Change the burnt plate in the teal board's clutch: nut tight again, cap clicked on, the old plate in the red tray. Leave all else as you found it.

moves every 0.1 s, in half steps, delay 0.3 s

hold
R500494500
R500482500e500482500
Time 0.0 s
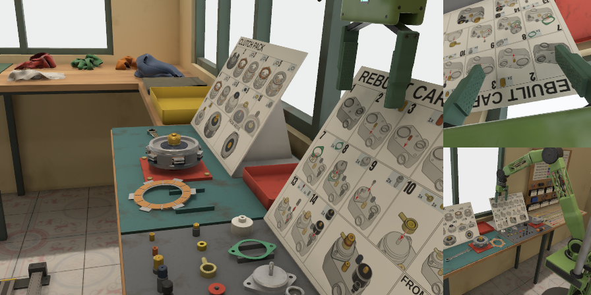C519 R548523386500600500473500596104e459406335

R500470500e502466502
R500468500e502462502
R500478500e500476500
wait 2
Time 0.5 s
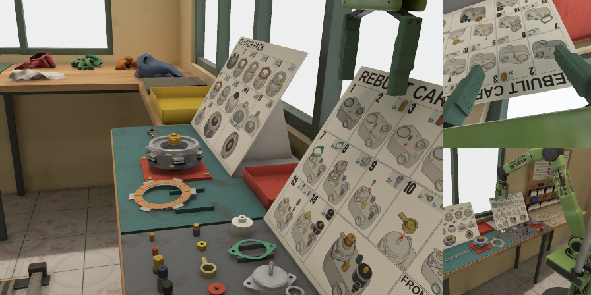C519 R548519386500600500473500596104e459402335

hold
hold
hold
R492498498500504500500
R482496493500508500500
R465490486500516500500
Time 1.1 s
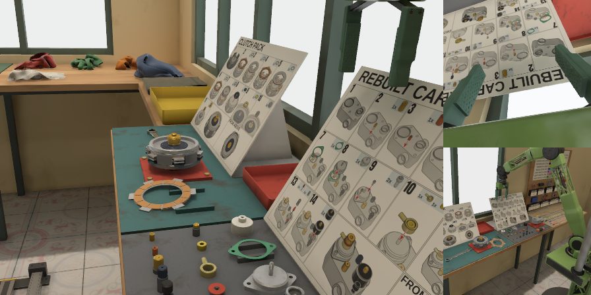C519 R548517386500600500473500596104e459399335

R451486480500524500500
R433482473500532500500
R424482468500536500500
R428484470500534500500
R441486475500528502500
